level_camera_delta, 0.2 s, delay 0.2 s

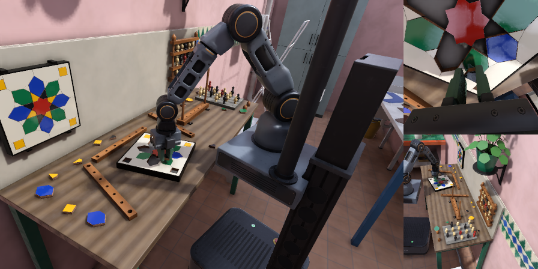R -86 504 703, -1 100 -1, 86 1 51, 19. Base. Camera 561, 5 50 87, 100 -10 0

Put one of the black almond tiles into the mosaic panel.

R500507541501496500481 B500500500
